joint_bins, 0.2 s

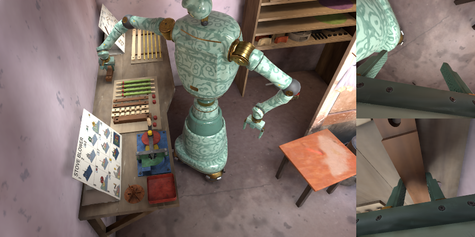R joints 64 89 -110 63 -100 62 -79, 184 -750 845, -24 -20 -95, 64 -77 0, 40. L joints -24 62 -67 97 -14 -36 103, -22 361 636, 6 -4 -100, 8 100 -4, 110. Torso joints 377. Base. Camera 1162 677 2020, -53 -43 -73, -59 81 -4

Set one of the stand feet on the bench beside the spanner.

128 127 128 127 129 127 127 69 128 128 128 128 128 128 128 255 128 128 128 128
